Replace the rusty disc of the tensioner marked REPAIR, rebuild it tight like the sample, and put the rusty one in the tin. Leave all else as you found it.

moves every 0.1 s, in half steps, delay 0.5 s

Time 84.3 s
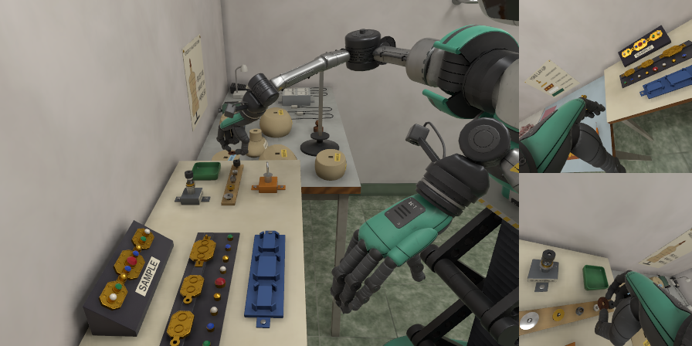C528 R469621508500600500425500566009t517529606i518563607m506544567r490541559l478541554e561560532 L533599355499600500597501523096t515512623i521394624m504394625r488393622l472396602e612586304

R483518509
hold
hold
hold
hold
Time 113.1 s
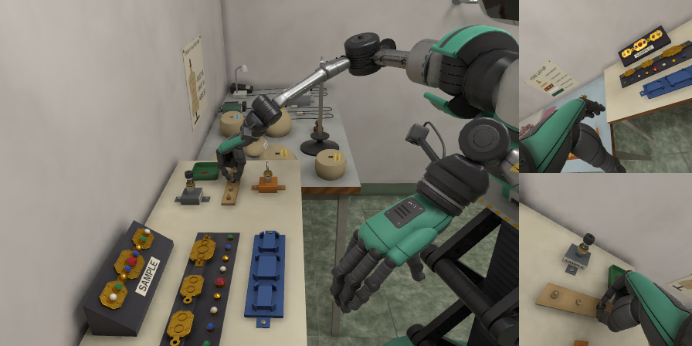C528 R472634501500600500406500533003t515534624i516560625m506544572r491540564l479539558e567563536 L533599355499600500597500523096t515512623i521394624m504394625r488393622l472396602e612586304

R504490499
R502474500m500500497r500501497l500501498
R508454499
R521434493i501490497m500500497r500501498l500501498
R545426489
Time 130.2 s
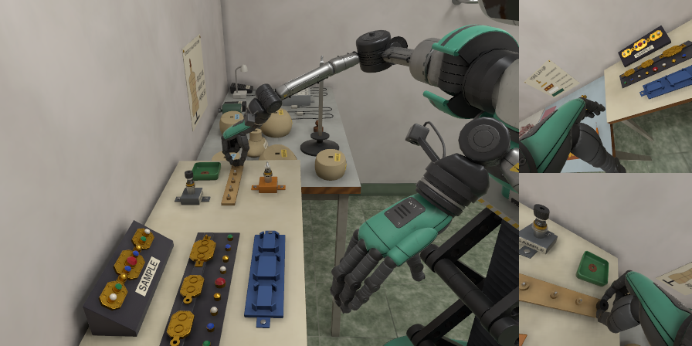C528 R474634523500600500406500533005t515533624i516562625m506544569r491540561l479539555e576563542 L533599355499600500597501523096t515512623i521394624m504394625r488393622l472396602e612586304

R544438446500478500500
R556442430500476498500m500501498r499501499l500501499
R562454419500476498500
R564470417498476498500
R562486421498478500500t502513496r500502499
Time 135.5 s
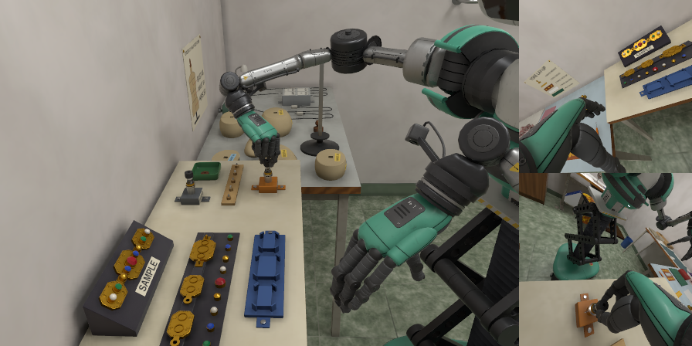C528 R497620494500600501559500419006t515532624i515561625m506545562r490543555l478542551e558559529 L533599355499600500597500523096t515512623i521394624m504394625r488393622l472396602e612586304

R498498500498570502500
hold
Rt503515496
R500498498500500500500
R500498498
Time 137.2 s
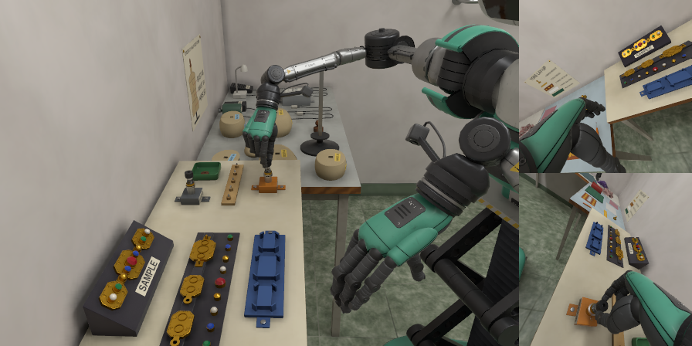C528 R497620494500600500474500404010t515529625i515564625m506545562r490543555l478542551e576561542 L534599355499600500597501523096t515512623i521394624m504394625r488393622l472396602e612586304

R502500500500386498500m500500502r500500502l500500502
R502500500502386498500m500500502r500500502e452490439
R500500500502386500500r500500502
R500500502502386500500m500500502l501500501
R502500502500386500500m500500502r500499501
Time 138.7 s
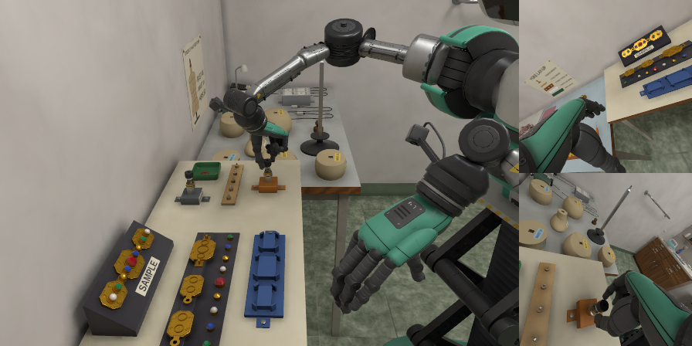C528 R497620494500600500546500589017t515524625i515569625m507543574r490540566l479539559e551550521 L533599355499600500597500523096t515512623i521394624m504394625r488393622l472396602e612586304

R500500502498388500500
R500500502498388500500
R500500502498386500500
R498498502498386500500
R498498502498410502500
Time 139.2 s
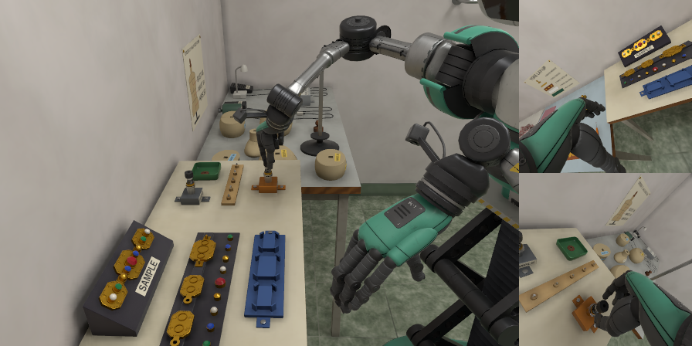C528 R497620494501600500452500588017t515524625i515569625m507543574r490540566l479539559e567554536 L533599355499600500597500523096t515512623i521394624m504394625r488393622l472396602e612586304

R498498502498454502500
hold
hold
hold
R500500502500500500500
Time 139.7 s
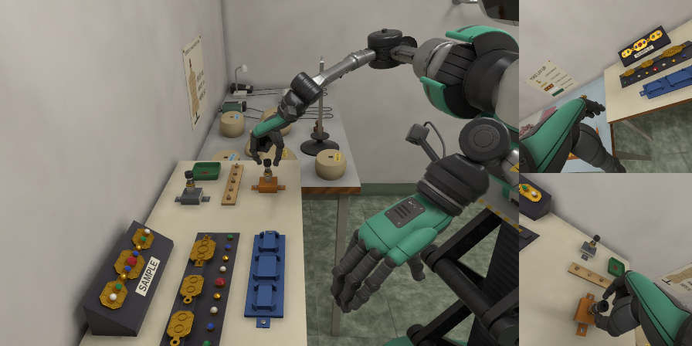C528 R497620494501600501400501509017t515524625i515569625m507543574r490540566l479539559e588564546 L533599355499600500597500523096t515512623i521394624m504394625r488393622l472396602e612586304

hold
Rt500506500i500496500
R500500502500502500500
R500500502500508500500t500506500
R500500502500514500500t500505499i500496500
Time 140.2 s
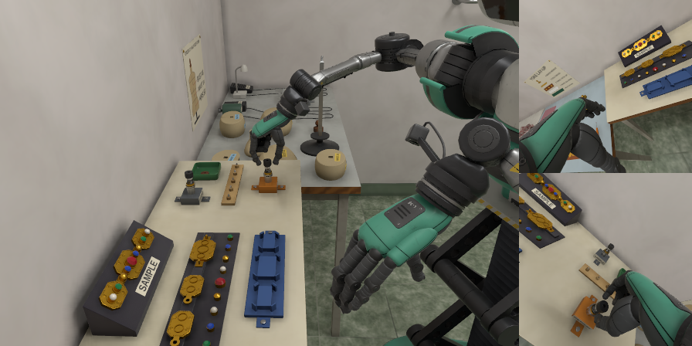C528 R497620494500600500400500498017t515524625i515569625m507543574r490540566l479539559e590565547 L533599355499600500597500523096t515512623i521394624m504394625r488393622l472396602e612586304

R500500500500526500500t500500499i500496500
R500500500500544500500i500496500
R500500500500552500500t500499500i500496500
R500498498500548500500t500505499i500497499
R502498500502542500500t501510498i501493498m500500498r500500497l500500498
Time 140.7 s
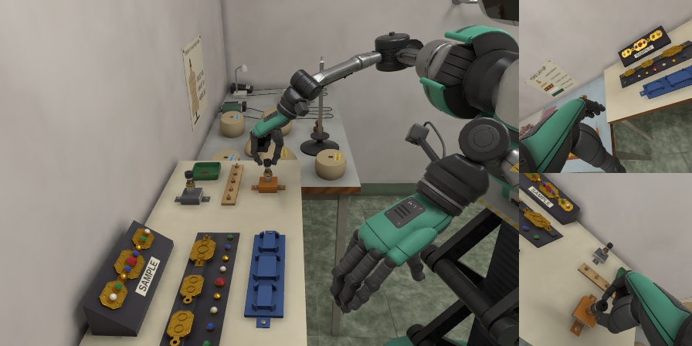C528 R497620495500600500400500502009t515530625i516565625m507543574r490540566l479539559e589565547 L533599355499600500597501523096t515512623i521394624m504394625r488393622l472396602e612586304

R502500500502540500500t501509498i501495498m500500497
R500500500500540500500i501494498m500500497r500500497l501500497
R500500500500540500500t501508498m500500497r500500497
R500498500500556500500t502508498m500500497r500500497l501501498
R500500500502584500500m500500497r500500497l500500498e424466455
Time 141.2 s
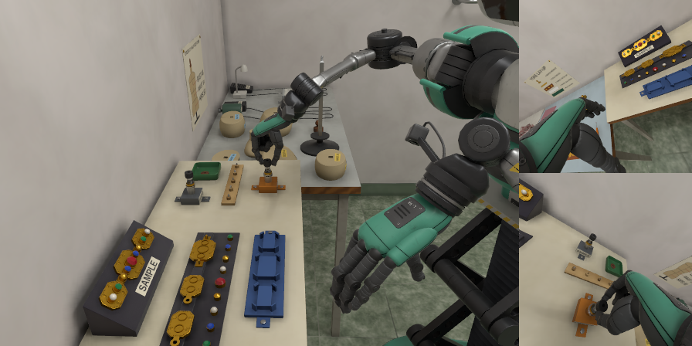C528 R497620494500600500408500539007t514530624i516561625m507544574r490540566l479539559e582561544 L533599355499600500597500523096t515512623i521394624m504394625r488393622l472396602e612586304

R500500500502606500500t502509498i501493498m500500497r500500497l500500498
R500498500502616500500t502510498i501492498m500500497l500500498
R500500498502618500500t503512497i501491497m500500497r500501497l500501498
R500500498502620500500t503514496i501490497m500500497l500501498e432494432
R500500500502618500500t504515496i502488496
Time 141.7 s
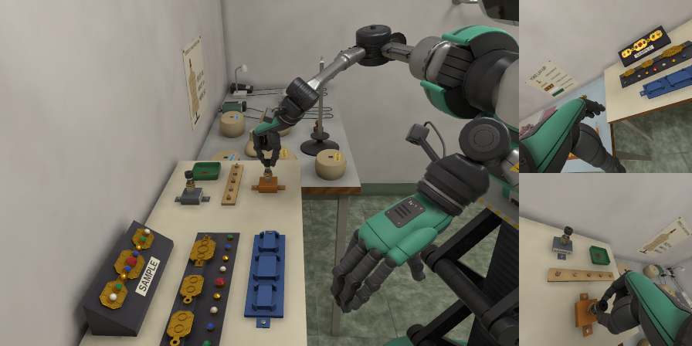C528 R497620494500600499436501577006t514531624i516561625m507544569r490540561l479540555e570557538 L533599355499600500597501523096t515512623i521394624m504394625r488393622l472396602e612586304

R500500500500618500500i502488496m500501498r500501499l500501499e457492446
R500500500500618500500l500501499
R498498500500620500500r499501499
R498500500500620500500
R498500502500618500500
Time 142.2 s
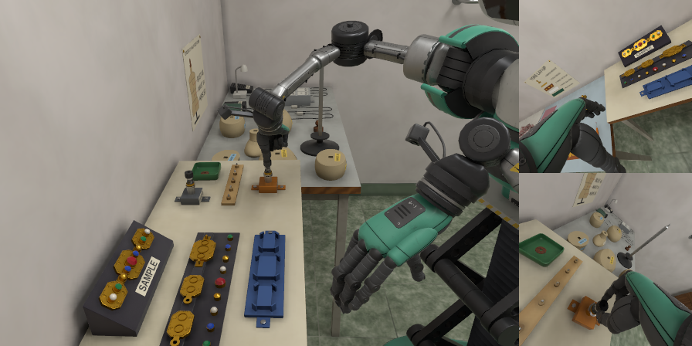C528 R498620494500600500531500595006t514531624i516561625m507544564r490541557l479541552e552553522 L533599355499600500597501523096t515512623i521394624m504394625r488393622l472396602e612586304

R498500502500618502500t503513496r500502499e506512511
R498498502498618502500
R500498502498620502500
R500500502498620502500
R500500502500620502500
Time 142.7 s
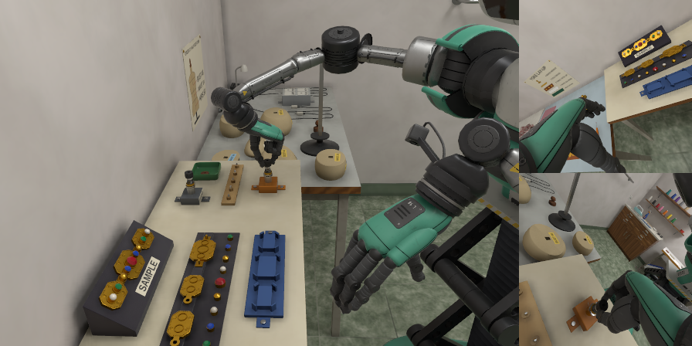C528 R497620493500600501597499523006t515532624i516561625m507545563r490542556l478542551e547556516 L533599355499600500597500523096t515512623i521394624m504394625r488393622l472396602e612586304

R500498502500620502500
R500498502498620502500
R501498504498620502500
R501498504498620502500
R500500502500620502500t504514496
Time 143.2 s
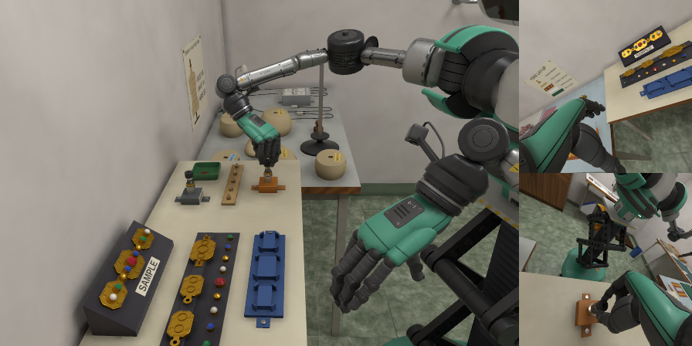C528 R497620493500600501571501429006t514532624i516561625m507545563r490543556l478542551e555558526 L533599355499600500597500523096t515512623i521394624m504394625r488393622l472396602e612586304

R502498502499594504500
R502498500499552504500
R500498500
hold
hold
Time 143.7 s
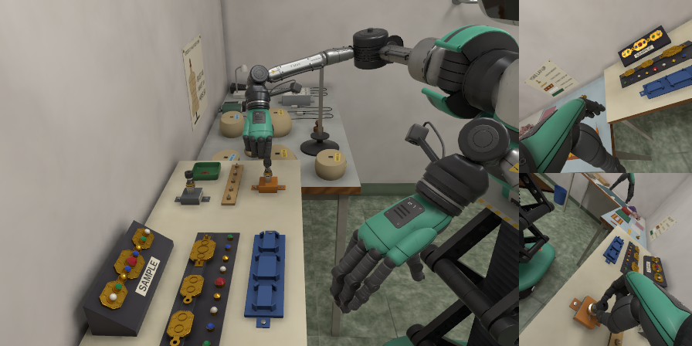C528 R497620494502600501477501403006t514532624i516561625m507545563r490543556l478542551e577561542 L533599355499600500597500523096t515512623i521394624m504394625r488393622l472396602e612586304

R502498500498498502500t503510497i501491497
R502498500500496500500t501504499i500497499
R502498500500488500500t500499500i500501500
R500498498500474500500i500501500
R500500500500442500500t500498500i500501500
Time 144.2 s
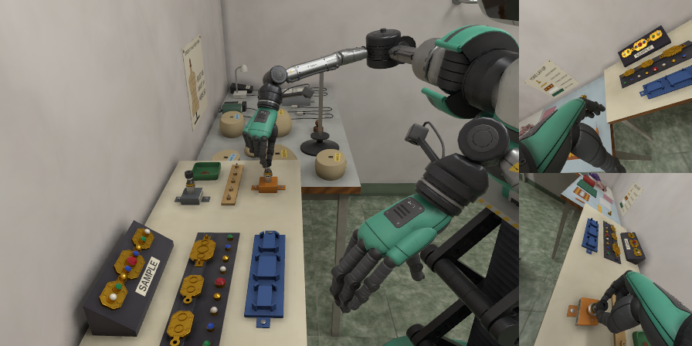C528 R497620494500600500455500411006t515532624i516561625m507545563r490543556l478542551e583562545 L533599355499600500597500523096t515512623i521394624m504394625r488393622l472396602e612586304

R500500500500410500500t500498500i500502500
R500500498498390500500t500495500i500505500m500500502r500499501l500499501e409484450
R500500498498386498500i500505500m500500504r500499502
R500498498500386500500i500503500m500500506r500498506l501498505
R502500498500388500500m499500506r500499504l501499503
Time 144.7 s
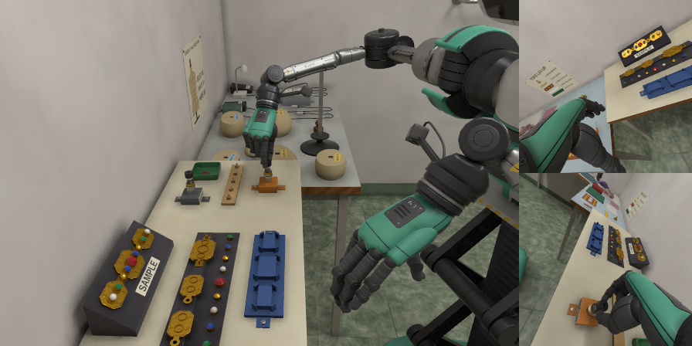C528 R497620494500600500474500403009t515530624i515564625m507545563r490543556l478542551e578561543 L533599355499600500597501523096t515512623i521394624m504394625r488393622l472396602e612586304

R500498500500386500500m499500506r500499507l500499503
R500498500502386498500m500500502r500499505l500499504
R500500500502386500500m500500502e454488442
R502502500502388500500m500500502r500500502l501500503
R502500502502386500500r500500501
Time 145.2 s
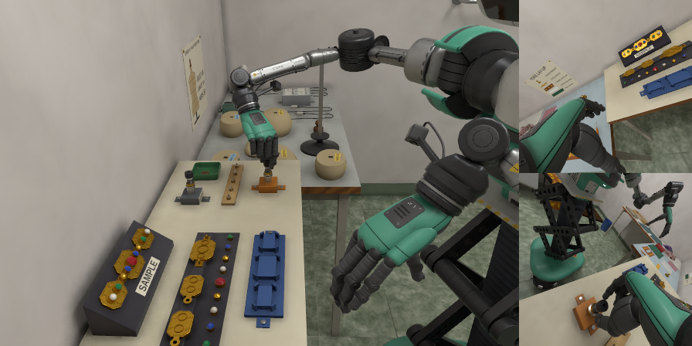C528 R497620493499600499564500423017t514525624i515569625m507545569r490541560l479540555e557559529 L533599355499600500597501523096t515512623i521394624m504394625r488393622l472396602e612586304

R502500502502386500500e493470483
R500498502500386500500m500499501l500500501
R500498502500388500500
R502500502500388500500
R500500502500388500500
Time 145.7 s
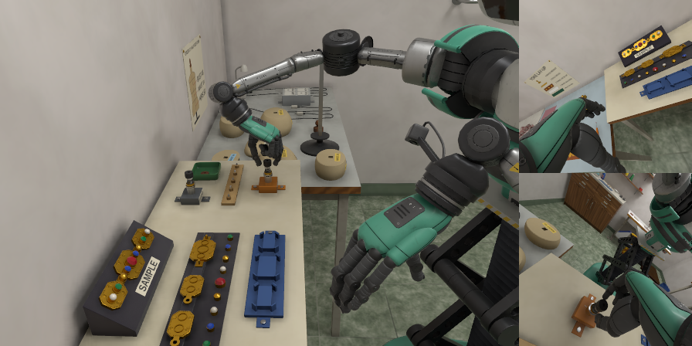C528 R497620493500600499599500511017t514525624i515569625m506544573r490541566l479539559e547557516 L533599355499600500597500523096t515512623i521394624m504394625r488393622l472396602e612586304

R500500502500386500500e535486543
R500500502500386500500
R500498502498388498500
R500498502500388498500
R500500502500388500500
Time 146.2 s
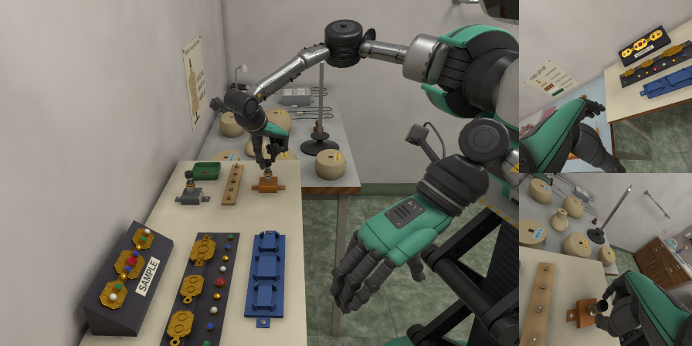C528 R497620494500600500546500589016t514525624i515569625m506543574r490540566l479539560e550551520 L533599355500600500597500523096t515512623i521394624m504394625r488393622l472396602e612586304

R500500500498388500500
R500500500498388500500
R500500502498386500500
R500500502498386500500
R498500502498394500500
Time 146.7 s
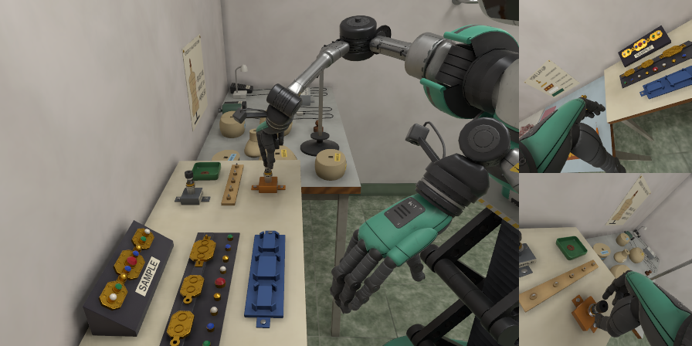C528 R497620494501600500452500588016t514525624i515569625m506543574r490540566l479539560e565553534 L533599355499600500597500523096t515512623i521394624m504394625r488393622l472396602e612586304

R496500503498432502500
R498500502498472502500
hold
hold
hold
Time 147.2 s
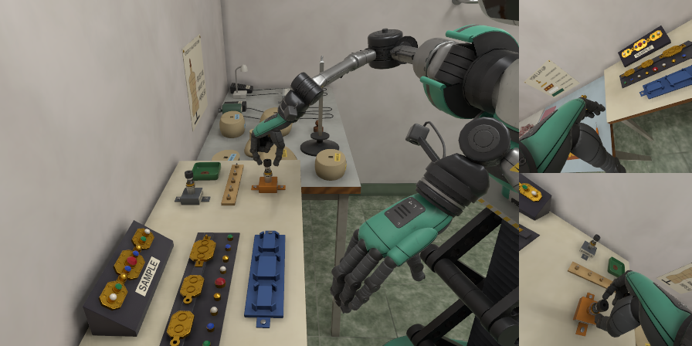C528 R497620494501600501400501510016t514525624i515569625m506543574r490540566l479539560e587564546 L533599355499600500597500523096t515512623i521394624m504394625r488393622l472396602e612586304

Rt501505500i500496500
R500498502500504498500
R500498502500510498500t501505500i500495500
R498498500500520500500t500504500i500495500
R500500500500536500500t500504500i500495500
R500500500500556500500t500499500i500495500
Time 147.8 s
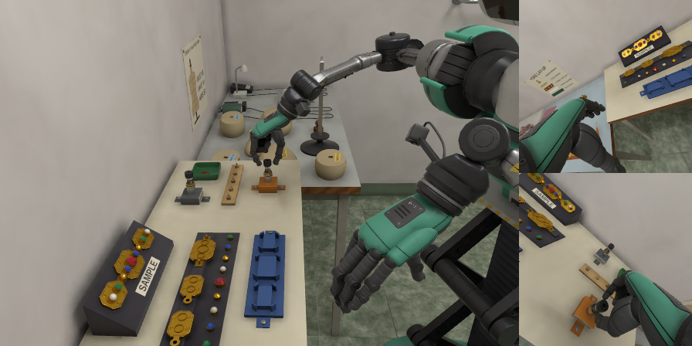C528 R497620494500600500400500497015t515526624i516568625m506543574r490540566l479539560e590565547 L533599355499600500597501523096t515512623i521394624m504394625r488393622l472396602e612586304

R502502500502582500500t501503499i500497499
R502502498502604500500t502509497i501492497m500500499r500500498l500500498
R502500498502616500500t502515496i502488496m500500497r500500497l501500497
R500498498502618500500t502515496i502487496
R500498498504618499500m500500497r500500497l501501497e402466429
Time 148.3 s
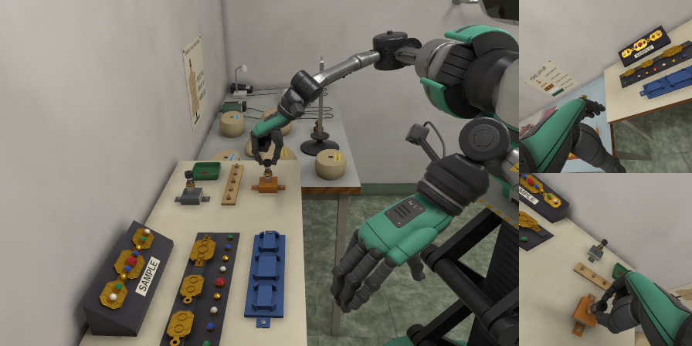C528 R497620495500600499402500522008t514530625i515562626m506543574r490540566l479539560e586563546 L533599355499600500597501523096t515512623i521394624m504394625r488393622l472396602e612586304

R500498498504620499500t504515496m500500497r500500497
R500498498502620500500m500500497l500500498
R500500498502618500500m500500497r500500497l500500498
R500500498502618500500e452494443
R498500500500620500500m500500497r500501497l500501498
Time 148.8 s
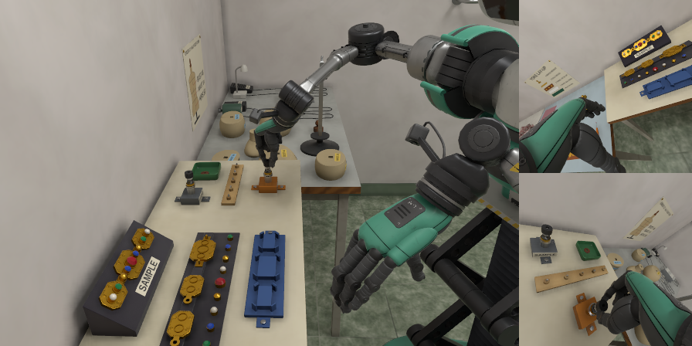C528 R498620494500600499461501592006t513531624i516560625m506544571r490540563l479539557e563555534 L533599355499600500597501523096t515512623i521394624m504394625r488393622l472396602e612586304

R498498500500620500500e471494460
R498500500500618500500e479502471
R498498500500618500500t505514496m500500497r499501498l500501498
R498500500500620500500
R498500502500620500500e513512518
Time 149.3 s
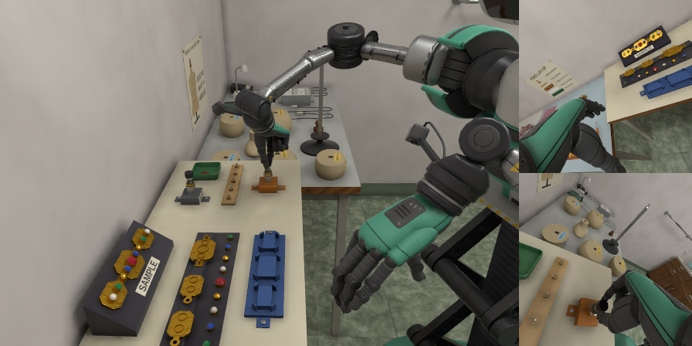C528 R498620494499600500558500581006t513532624i516561625m506544567r490540559l479540553e549553519 L533599355499600500597501523096t515512623i521394624m504394625r488393622l472396602e612586304

R498500502500620500500i502487495m500501499r500502499
R499498504498618502500
R499500504498620502500
R501500504498620502500
R501498504500620502500
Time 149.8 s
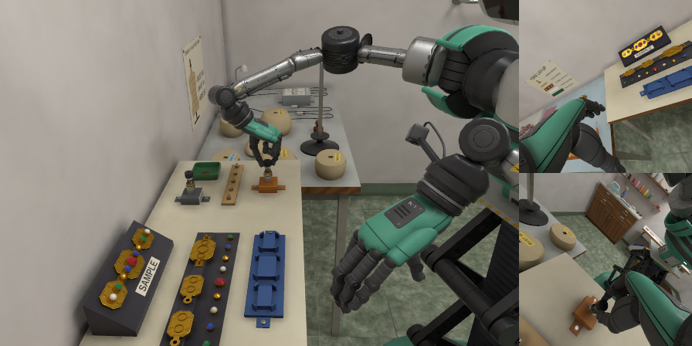C528 R497621493500600501600500493006t514532624i516561625m507544563r490542556l478542551e547556516 L533599355499600500597501523096t515512623i521394624m504394625r488393622l472396602e612586304

R501498504500620502500
R501500504498620502500
R503500504498620502500
R502498502498612502500
R502498500498574502500
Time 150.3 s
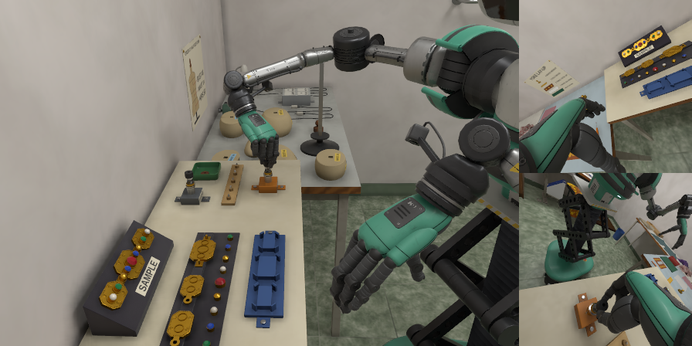C528 R497620494500600501546501411006t514532624i515561625m507545563r490543556l478542551e561558532 L533599355499600500597500523096t515512623i521394624m504394625r488393622l472396602e612586304

R500498500498532502500
hold
hold
R502498500t504509498i501491498
Rt502505499i501495499
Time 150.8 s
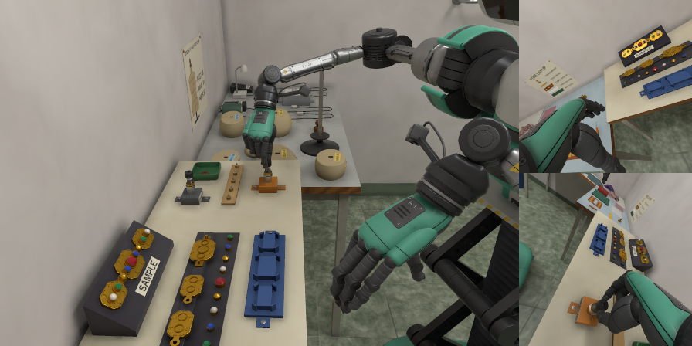C528 R497620494501600500458501409006t514532624i515562625m507545563r490543556l478542551e582562544 L533599355499600500597500523096t515512623i521394624m504394625r488393622l472396602e612586304

R502498500500498500500t500501500i500499500
R502500500500492500500t500499500i500501500
R500500500500484500500t500499500
R500500500500460500500t500498499i500502499
R500500500500424500500t500497500i500502500
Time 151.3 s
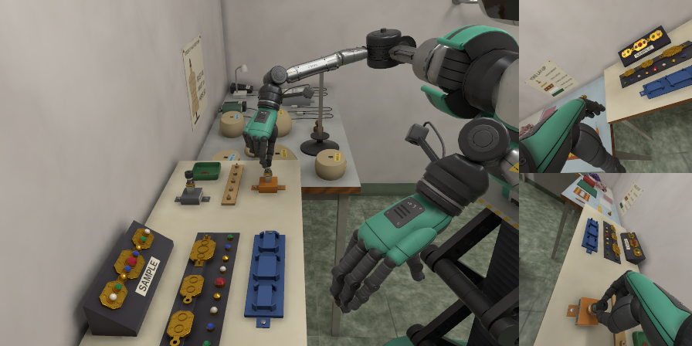C528 R497620494500600500455500411007t514532624i515562625m507545563r490543556l478542551e583562545 L533599355499600500597500523096t515512623i521394624m504394625r488393622l472396602e612586304

R500500498500398498500t501495500i500505500m500499504r500498504l500499503e414480455
R500498498498388498500i500505500r500499503
R500496498498386500500i500503500m500500506r500498507l501498506
R502500498500386500500m500500506r500500504
R502500498500386500500m500500506r500500504l500500503
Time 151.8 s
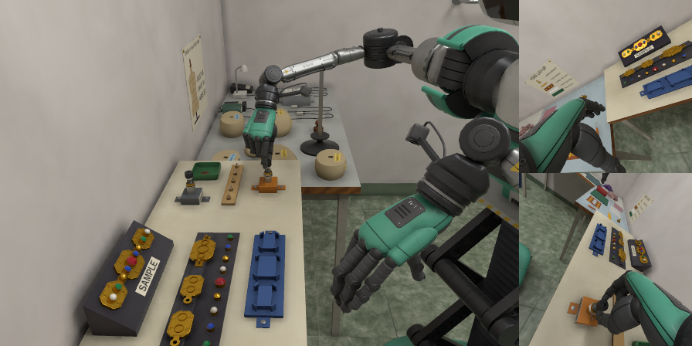C528 R497620494500600501482500402011t514529624i515565625m507545563r490543556l478542551e577561542 L534599355499600500597501523096t515512623i521394624m504394625r488393622l472396602e612586304

R500500500500386498500i500499500m500500505r500500502l500500502e436492429
R500500500502386498500m500500502r500500502l500500502
R500498500502386500500m500500502
R502500502502386500500r500499501
R502500502502386500500r500499501e489484480
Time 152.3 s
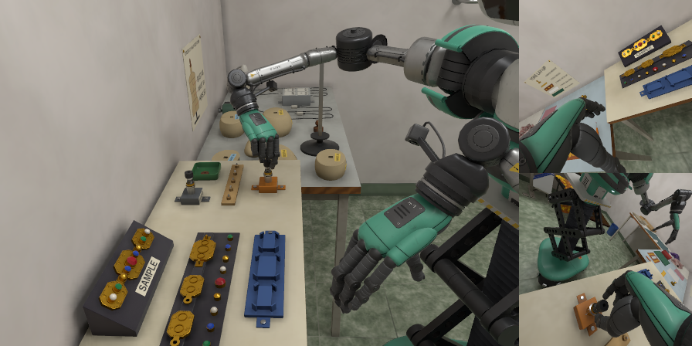C528 R497620494499600499571500430017t515525624i515570625m507544571r490542563l479539557e556558527 L533599355499600500597501523096t515512623i521394624m504394625r488393622l472396602e612586304

R502500502502386500500
R500498502500386500500r500499501
R500498502500388500500r500500501e517478520
R500500502500388500500
R500500502500388500500
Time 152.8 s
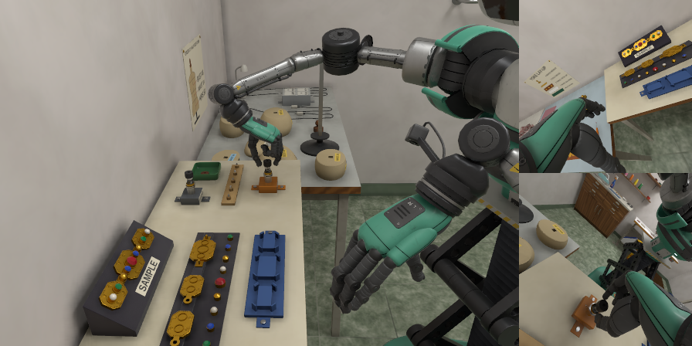C528 R497621493500600499598500521016t515525624i515569625m507544574r490541565l478539559e547556516 L533599355499600500597500523096t515512623i521394624m504394625r488393622l472396602e612586304

R502500502500388500500
R500498500498388500500e549492555
R500498500498388500500
R500500500500386500500
R502500502500386500500
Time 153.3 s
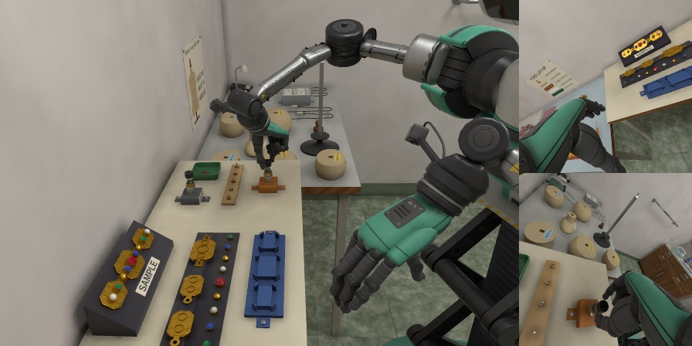C528 R497621494500600500537500593016t515525624i515569625m507544574r490540566l478539559e551551521 L533599355499600500597500523096t515512623i521394624m504394625r488393622l472396602e612586304

R500500502500388500500
R498498502498388500500
R498500502498388500500
R498500502498388500500
R498500502498410500500
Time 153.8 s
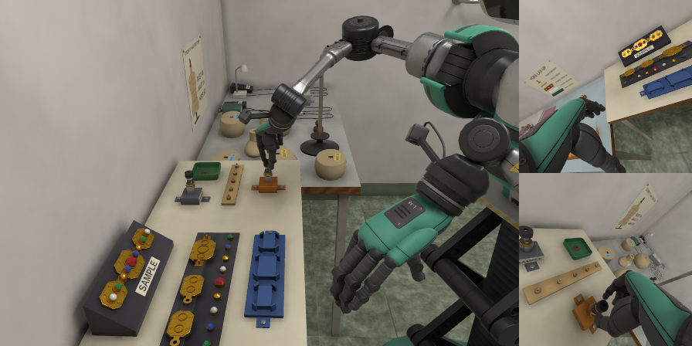C528 R497621494500600500443500582016t515525624i515569625m507544574r490540566l478539559e567553536 L533599355499600500597500523096t515512623i521394624m504394625r488393622l472396602e612586304

R496498503498452502500
hold
hold
R500500502
Rt500503500i500497500
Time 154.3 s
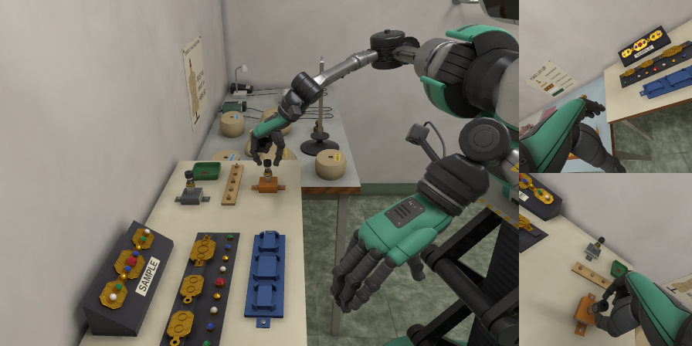C528 R497620494500600501400500504016t515525624i515569625m507544574r490540566l478539559e588564546 L533599355499600500597500523096t515512623i521394624m504394625r488393622l472396602e612586304

R502500502500502498500t500505500i500495500
R502500500500504498500i500495500
R500500500500510500500t500504500i500495500
R500500500500518500500t500504500i500495500
R502500500500536500500t500504500i500494500
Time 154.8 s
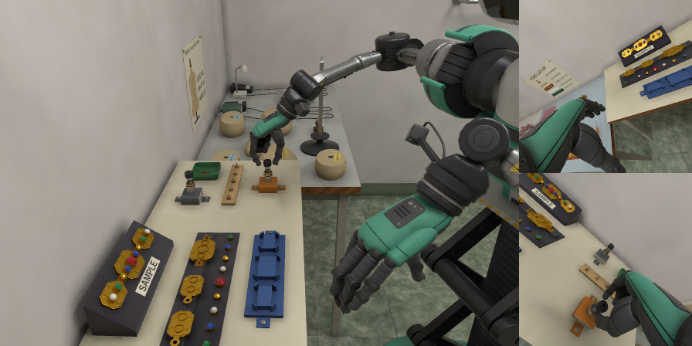C528 R497620494499600500400499498015t515525624i515568625m507544574r490540566l478539559e590565547 L533599355499600500597500523096t515512623i521394624m504394625r488393622l472396602e612586304

R502500500500556500500t500503499i500496499
R502502500502582500500t501508497i501491496m500500497r500500498l501500499
R502502500502602500500t502513495i503486494r500500497l501500497
R502500500502616500500t502513496m500500497e397454450
R502498498502618500500i502487496m500500497r500500497
